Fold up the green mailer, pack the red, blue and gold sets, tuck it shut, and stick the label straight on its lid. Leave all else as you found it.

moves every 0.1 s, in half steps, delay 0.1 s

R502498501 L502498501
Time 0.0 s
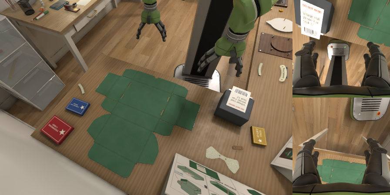C558 R500635432500600500598500479126t518426647i518574647m482574647r482426647e561594474 L568621357500600500402500521126t518574647i518426647m482426647r482574647e619573413

B500497498
B502488492
B503477484
L492500503 B504466477
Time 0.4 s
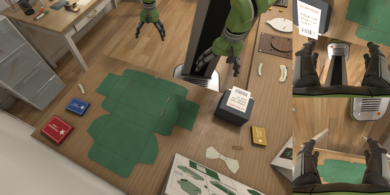C558 R497634434499600500597501478126t518426647i518574647m482574647r482426647e559594474 L564621357499600500403499522126t518574647i518426647m482426647r482574647e616573413

B505457472
B506450467
B506447465
B505447464
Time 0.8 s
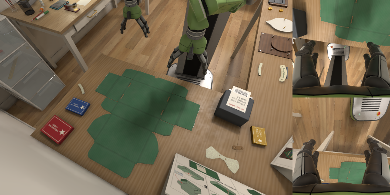C558 R476635444500600500595500470126t518426647i518574647m482574647r482426647e541594480 L537621363500600500405500530126t518574647i518426647m482426647r482574647e592573414

B505449466
B505453469
B504461473
B503470479
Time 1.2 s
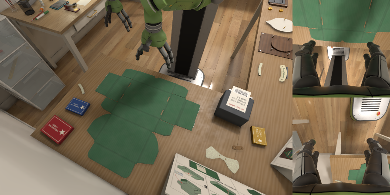C558 R448635463500600500592500460126t518426647i518574647m482574647r482426647e520594489 L500621375500600500409500540126t518574647i518426647m482426647r482574647e564573419

B503481487
B501492495
hold
R509496499
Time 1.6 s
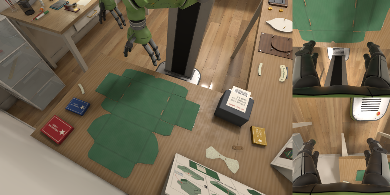C558 R441635469500600500590500457126t518426647i518574647m482574647r482426647e511593494 L489621379501600500410501544126t518574647i518426647m482426647r482574647e553573422

hold
hold
hold
hold
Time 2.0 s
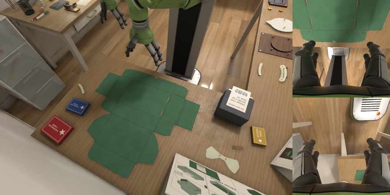C558 R442634468500600500590500457126t518426647i518574647m482574647r482426647e511594494 L491621379500600500410500543126t518574647i518426647m482426647r482574647e553573422

hold
hold
hold
R504502502 L504504500
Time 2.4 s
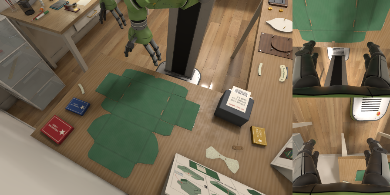C558 R441635469500600500590500457126t518426647i518574647m482574647r482426647e511594494 L490621379500600500410500543126t518574647i518426647m482426647r482574647e552573422

R502516501e498518499 L502516501e498518499
R500534500e498534499 L499532502e498534499
R500546500e500544500 L501546503e500542500
R502548501e500544500 L502548501e500544500
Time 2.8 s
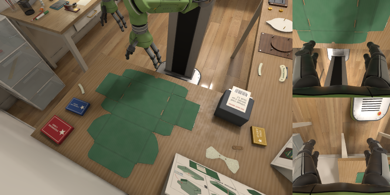C558 R441640468500600500590500457126t518426647i518574647m482574647r482426647e511597494 L490626379500600500410500543126t518574647i518426647m482426647r482574647e552577422

R504542502e500544500 L504544502e500544500
R504530502e498540499 L504530502e498538499
R502514501e498524499 L504514502e498522499
hold
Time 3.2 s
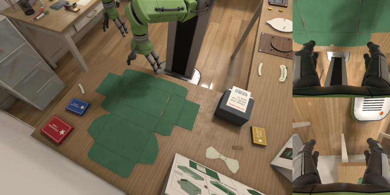C558 R441649469500600500590500457126t518426647i518574647m482574647r482426647e511607494 L490635379500600500410500543126t518574647i518426647m482426647r482574647e553587422

hold
L502500501
hold
Rt500502500i500499500m500499500r500501500 Lt500498500i500502500m500502500r500498500
R501500492506500490500t500507500i500493500m500493500r500507500 L503500497502494501500t500493500i500507500m500507500r500493500
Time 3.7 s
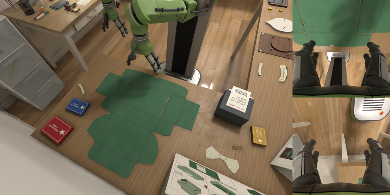C558 R441649468500600500590500457126t518426647i518574647m482574647r482426647e511608494 L490635379500600500410500543126t518574647i518426647m482426647r482574647e552587422

R500500480514502478500t500512500i500488500m500488500r500512500 L506500492504488502500t500488500i500512500m500512500r500488500
R495498470516504472500t500511500i500489500m500489500r500511500 L507500488504484502500t500489500i500511500m500511500r500489500
R495496470517504470500t500509499i500490499m500490499r500510499 L507500488506484502500t500491500i500511500m500511500r500489500
R497496471517504470500t500506500i500489500m500489500r500511500 L507500488506484502500t500494500i500511500m500511500r500489500
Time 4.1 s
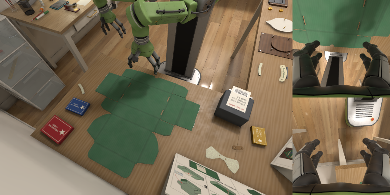C558 R441649464517598510588489454107t518439647i518562647m482562647r482438647e501603490 L491635377499600503406498535107t518562647i518438647m482438647r482562647e552587420

R501498472517504470500t500505500i500489500m500489500r500511500 L507500488504484502500t500495500i500511500m500511500r500489500
R501496472513502475500t500505500i500488500m500488500r500512500 L507498488504484502500t500495500i500511500m500511500r500489500
R503496473487506495500t500506500i500489500m500489500r500511500e489480495 L507498488506482502500t500494500i500510500m500510500r500490500
R504496474461510516500t500507500i500489500m500489500r500511500 L508500486506480502500t500493500i500504500m500504500r500496500
